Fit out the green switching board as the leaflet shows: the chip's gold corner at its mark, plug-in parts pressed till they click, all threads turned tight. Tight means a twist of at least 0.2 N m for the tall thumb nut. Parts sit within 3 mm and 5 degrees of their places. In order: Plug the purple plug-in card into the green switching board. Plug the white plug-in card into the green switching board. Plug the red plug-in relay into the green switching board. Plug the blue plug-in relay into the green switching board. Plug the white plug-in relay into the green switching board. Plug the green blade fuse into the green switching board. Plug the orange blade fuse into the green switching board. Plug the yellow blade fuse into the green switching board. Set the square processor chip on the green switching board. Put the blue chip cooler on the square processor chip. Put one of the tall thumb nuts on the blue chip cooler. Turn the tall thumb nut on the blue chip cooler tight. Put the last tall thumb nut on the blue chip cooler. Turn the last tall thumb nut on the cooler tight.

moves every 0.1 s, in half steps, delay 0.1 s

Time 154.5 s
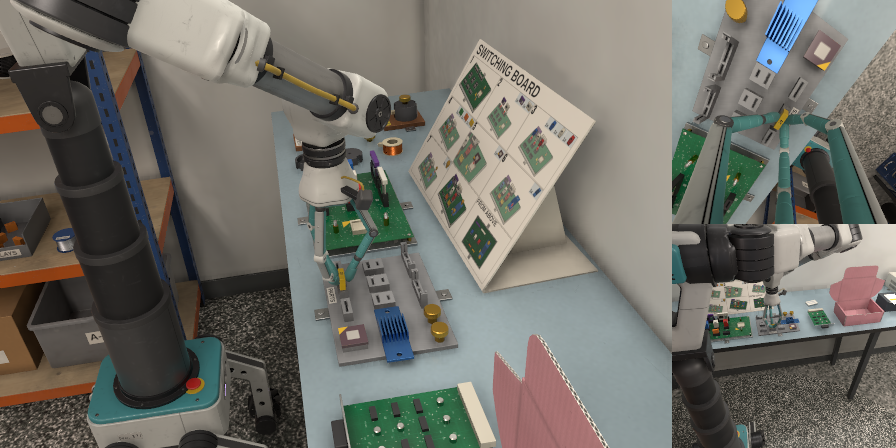C532 R487646446500600500401500486004t500487699i504504699m494504698e446520388

Rt500516494m517490492
hold
hold
R498482501
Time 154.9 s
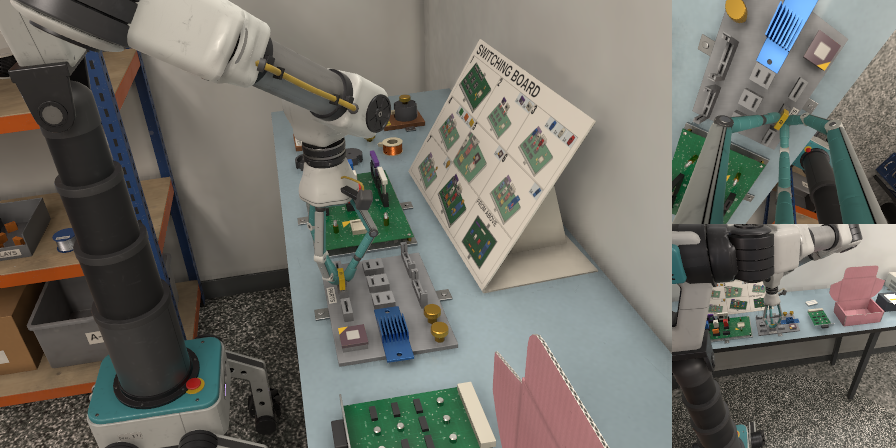C532 R487646446500600500401500486003t500488699i503504699m495504698e446520388

R500466503
R497450507
R494444516
R491448540
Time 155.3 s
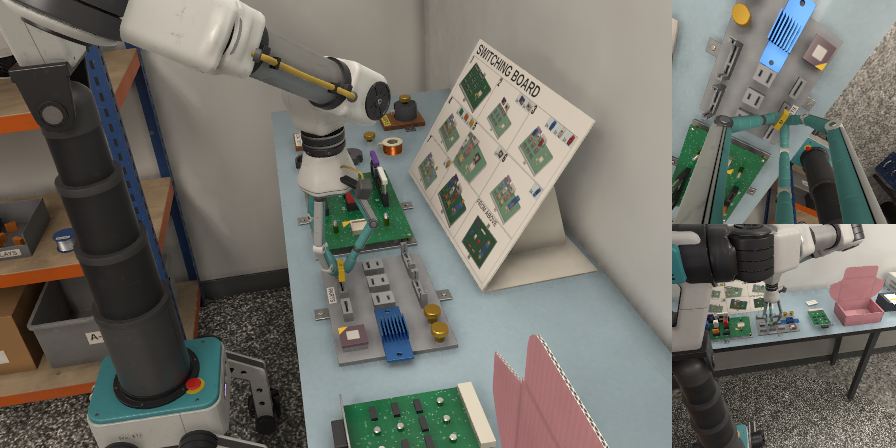C532 R487641446500600500401500486003t500488699i503504699m495504698e444519387

R488456570
R485468601e550488543
R481480620
R481488630
